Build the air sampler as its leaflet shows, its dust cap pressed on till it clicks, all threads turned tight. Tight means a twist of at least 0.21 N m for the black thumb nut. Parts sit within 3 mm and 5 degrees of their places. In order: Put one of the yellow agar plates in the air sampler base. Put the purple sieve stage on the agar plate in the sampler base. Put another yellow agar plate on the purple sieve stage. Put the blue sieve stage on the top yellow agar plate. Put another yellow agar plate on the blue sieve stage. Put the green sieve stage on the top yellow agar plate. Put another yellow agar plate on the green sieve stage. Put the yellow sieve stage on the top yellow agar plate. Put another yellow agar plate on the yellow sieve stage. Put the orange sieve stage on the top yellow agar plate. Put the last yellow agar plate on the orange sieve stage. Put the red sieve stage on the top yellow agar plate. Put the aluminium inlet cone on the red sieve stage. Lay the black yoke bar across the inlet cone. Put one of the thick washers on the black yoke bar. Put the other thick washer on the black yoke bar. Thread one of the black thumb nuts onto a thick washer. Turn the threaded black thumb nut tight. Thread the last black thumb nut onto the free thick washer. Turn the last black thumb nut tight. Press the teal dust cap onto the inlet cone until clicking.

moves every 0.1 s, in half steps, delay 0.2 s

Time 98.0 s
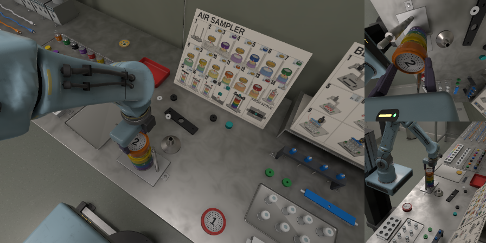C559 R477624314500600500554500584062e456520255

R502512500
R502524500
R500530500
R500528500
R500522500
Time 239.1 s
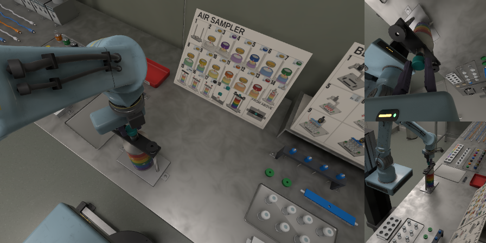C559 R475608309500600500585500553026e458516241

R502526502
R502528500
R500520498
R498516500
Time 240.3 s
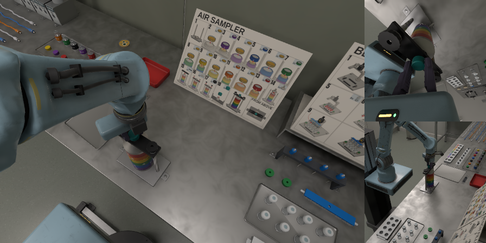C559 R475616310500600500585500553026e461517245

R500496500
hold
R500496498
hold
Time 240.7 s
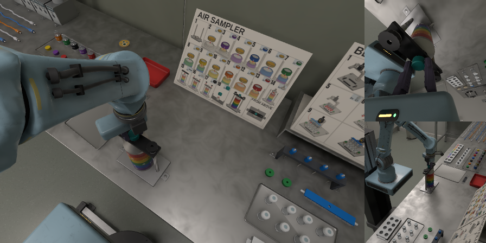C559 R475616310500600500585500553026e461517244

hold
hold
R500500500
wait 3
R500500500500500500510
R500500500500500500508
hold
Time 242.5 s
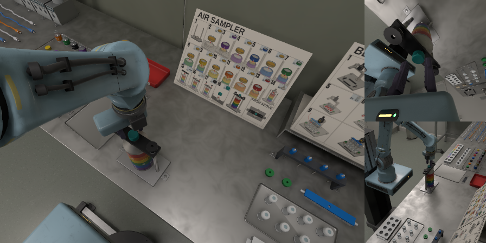C559 R476609310500600500585500553034e459516242

R535448555500500500538
R530468546
R519480527
R510492513
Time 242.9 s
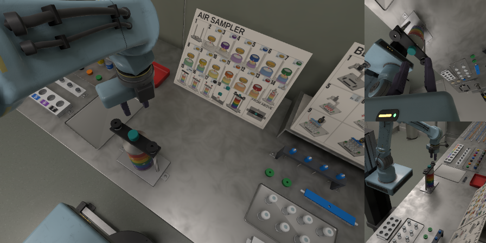C559 R481594319500600500585500553035e461517244

R503500504
hold
hold
hold
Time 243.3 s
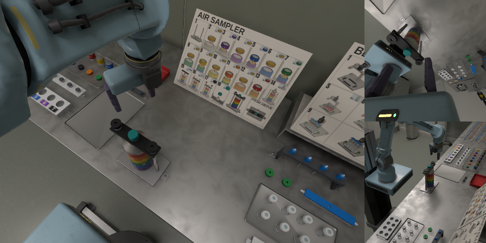C559 R484592322500600500585500553072e463518247

hold
hold
hold
hold
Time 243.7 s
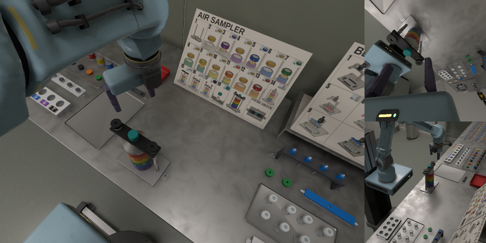C559 R484592322500600500585500553072e463518246

hold
hold
hold
hold
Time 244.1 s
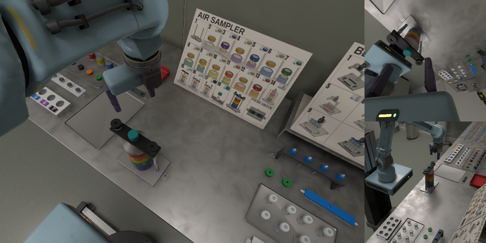C559 R484592322500600500585500553072e463518246

done
